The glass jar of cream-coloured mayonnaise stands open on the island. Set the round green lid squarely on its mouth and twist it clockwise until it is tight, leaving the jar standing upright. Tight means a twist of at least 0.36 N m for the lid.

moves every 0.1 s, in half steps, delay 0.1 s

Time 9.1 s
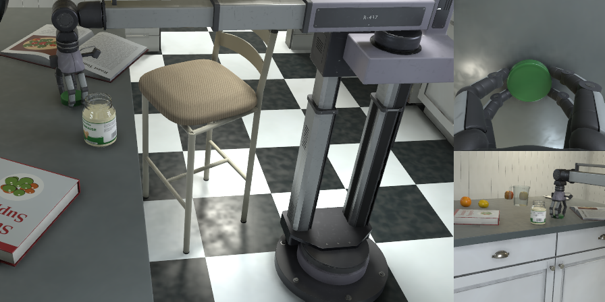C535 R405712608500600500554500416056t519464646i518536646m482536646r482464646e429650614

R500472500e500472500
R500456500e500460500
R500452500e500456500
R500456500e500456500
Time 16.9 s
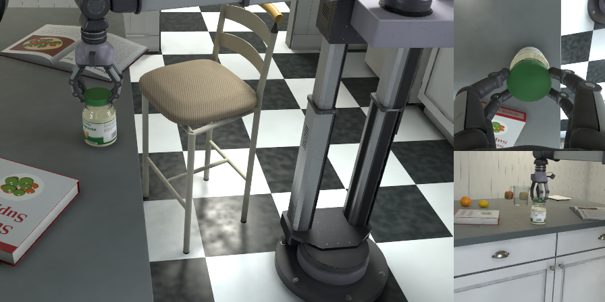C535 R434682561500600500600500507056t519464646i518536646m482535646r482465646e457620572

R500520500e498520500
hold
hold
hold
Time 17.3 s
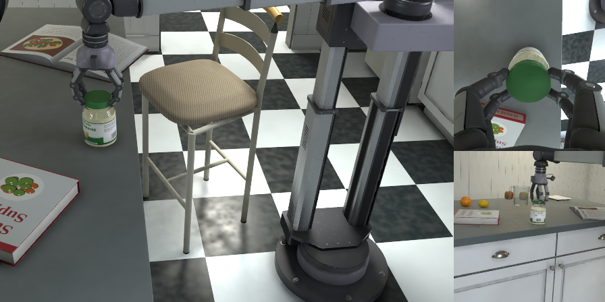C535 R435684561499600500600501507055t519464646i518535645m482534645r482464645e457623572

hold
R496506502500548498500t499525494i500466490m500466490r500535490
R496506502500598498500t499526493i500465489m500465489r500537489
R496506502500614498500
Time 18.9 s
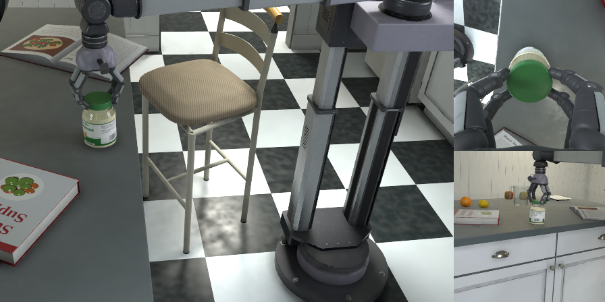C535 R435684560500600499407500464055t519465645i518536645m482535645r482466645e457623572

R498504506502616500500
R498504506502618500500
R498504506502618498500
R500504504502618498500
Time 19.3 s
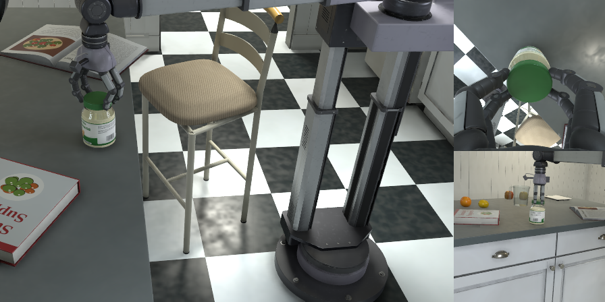C535 R434684560499600499412500548055t519465645i518536645m482535645r482465645e457623572

R502504504502610500500
R504502504502570500500
R504502504500526498500
hold
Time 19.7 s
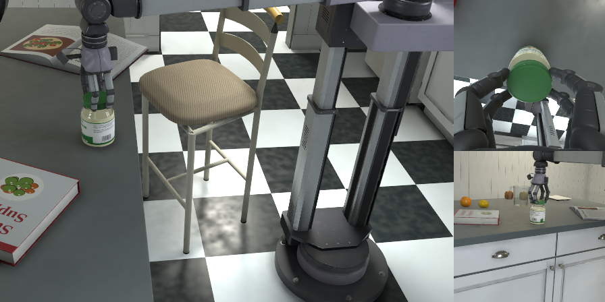C535 R434684561499600500457500590055t519465645i518536645m482535645r482465645e457623572

hold
hold
hold
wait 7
R504504500
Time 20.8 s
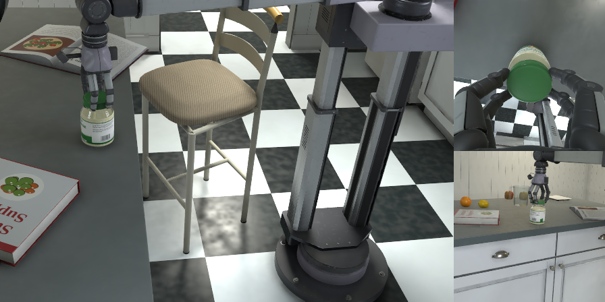C535 R434684561499600499458500591055t519465645i518536645m482535645r482465645e457623572

R504506500
R504508500
hold
hold
hold
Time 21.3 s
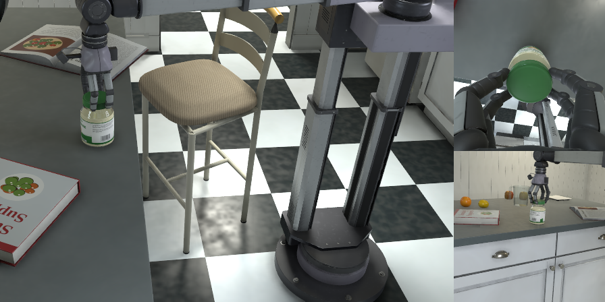C535 R434684561498600499458500591055t519465645i518536645m482535645r482466645e457624572

R504508498502514496500
R504508498502526496500
R504506498502530498500
R504506500502532498500
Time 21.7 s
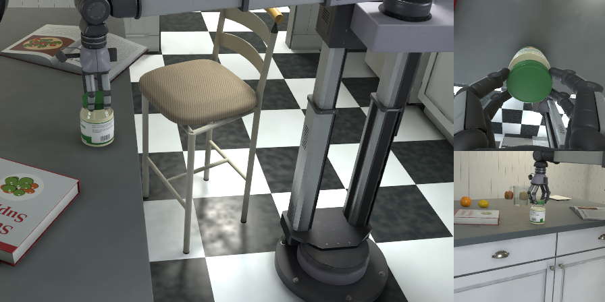C535 R434685561499600499469500595055t519465645i518536645m482535645r482466645e456624572

R504506500500534496500
R504506500500532496500
R506506498502532498500
R506506498502532498500
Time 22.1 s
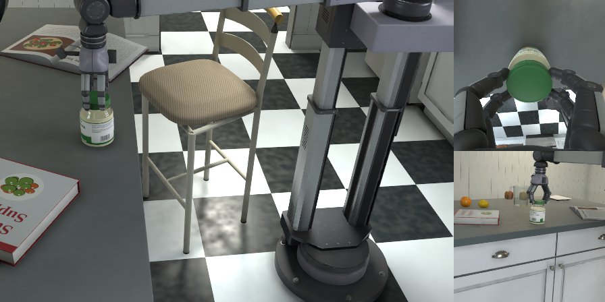C535 R433685561499600499492501600055t519465645i518536645m482535645r482465645e456624572

R506506500502532498500
R504506500500532496500
R506506498500532496500
R506506496502532498500
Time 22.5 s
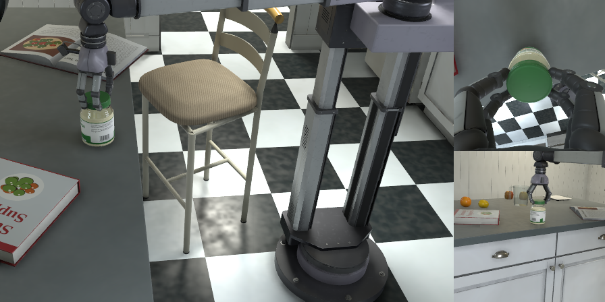C535 R434685561499600499516501599055t519465645i518536645m482535645r482466645e456624572

R505506494502532498500
R503506494500532498500
R501506492500532498500
R501506492500532498500
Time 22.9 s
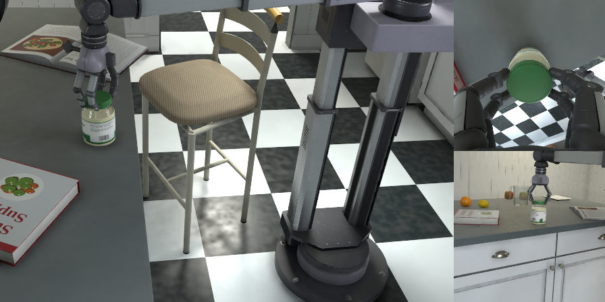C535 R434685561499600500538500592055t519465645i518536645m482535645r482466645e456624572

R501506492500524500500
R499506492500516500500
R497506492500514498500
R497506492500514498500
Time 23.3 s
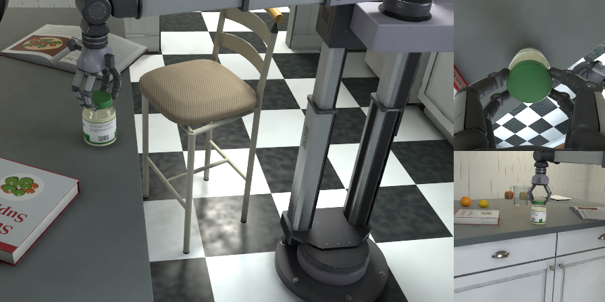C535 R435685561499600500551500586055t519465645i518536645m482535645r482466645e457624572

R497506492500514500500
R496506494500514500500
R496506494500514500500
R496506494500514498500
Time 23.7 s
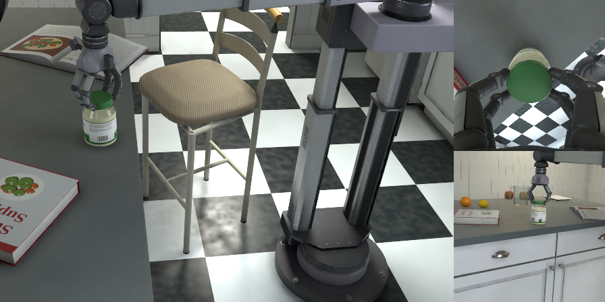C535 R435685561499600500558500581055t519465645i518536645m482535645r482466645e457624572

R496506496500498500500
hold
hold
hold
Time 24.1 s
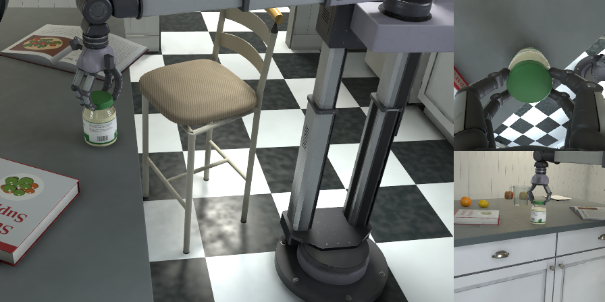C535 R435685561499600500558501581055t519465645i518536645m482535645r482466645e457624572

hold
hold
R494502497
R494498497
hold
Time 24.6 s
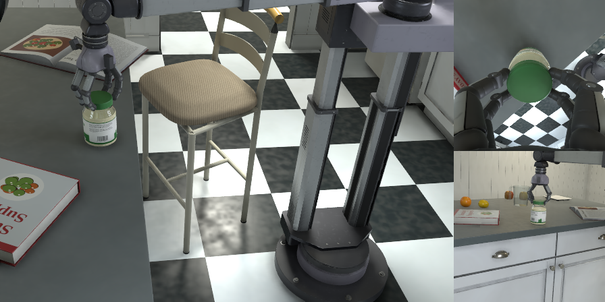C535 R435684561499600500558500581055t519465645i518536645m482535645r482466645e457624572

R496500498500500500500
hold
hold
R498502500
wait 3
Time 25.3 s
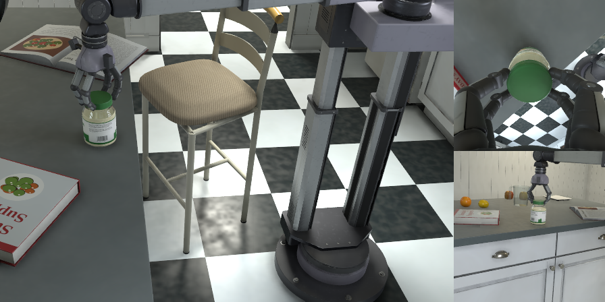C535 R435684561500600500558500581055t519465645i518536645m482535645r482466645e457623572

Rt500519496i500472493m500472493r500527493
Rt500506499i500490499m500490499r500510499
Rt500499500i500500501m500500501r500500501
Rt500499500i500501500m500501500r500499500
Rt500499500i500501500m500501500r500499500
Rt500498500i500502500m500502500r500499500
Rt500494500i500505500m500505500r500494500
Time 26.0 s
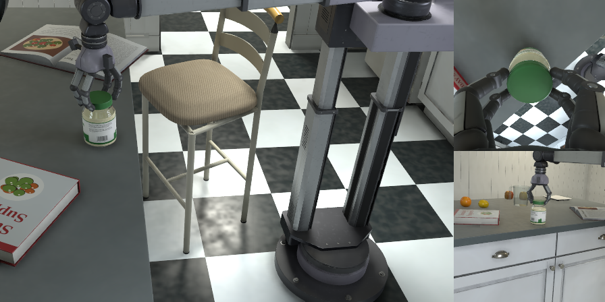C535 R434685561500600500558500581060t519463646i518539646m482538646r482463646e457623572

Rt499489500i500512500m500512500r500487500
Rt499490501i500511501m500512501r500487501
Ri500507501m500507501r500492501
hold
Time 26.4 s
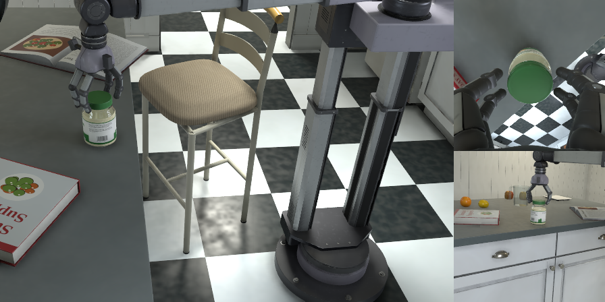C535 R434685561500600500558500581082t519452646i518549646m482549646r482451647e457623572

Rt500499500
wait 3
R519500486t500494500i500505500m500506500r500495500
R540500473t500489500i500510500m500510500r500490500
R557500461
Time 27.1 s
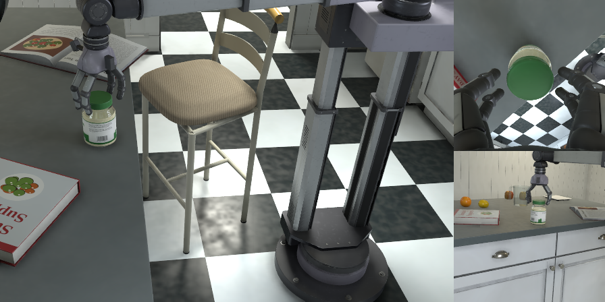C535 R437685559500600500558500581090t518447647i518553647m482553647r482447647e458623571

R566500452t500495500
R570500450
R570500450
R567500454
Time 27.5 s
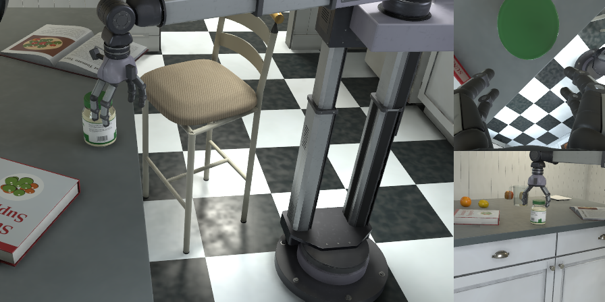C535 R452685549499600500558500581105t518440647i518560647m482560647r482440647e471623563

R559500457
R547500466
R536500475
R519500486
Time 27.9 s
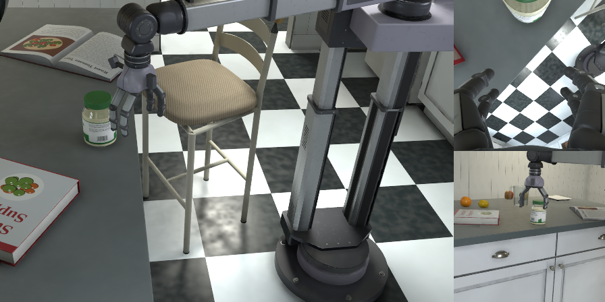C535 R464685540499600500558500581105t518440647i518560647m482560647r482440647e484623555

hold
hold
hold
hold
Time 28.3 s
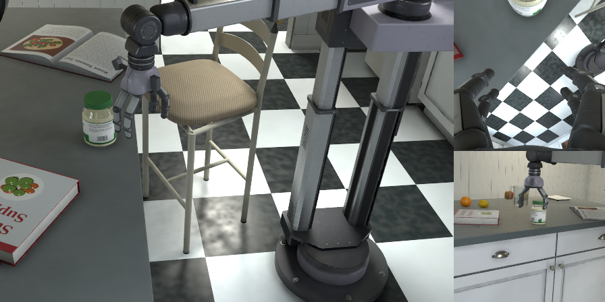C535 R465685539500600500558500581105t518440647i518560647m482560647r482440647e486623553

hold
hold
hold
hold
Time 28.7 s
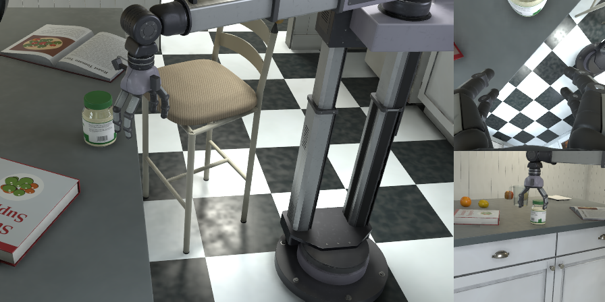C535 R465685539500600500558500581105t518440647i518560647m482560647r482440647e486623553

hold
hold
hold
hold
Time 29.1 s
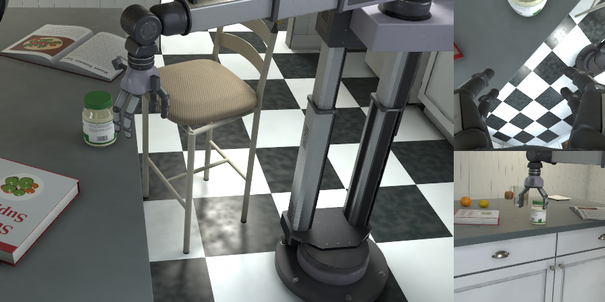C535 R465685539500600500558500581105t518440647i518560647m482560647r482440647e486623554

done
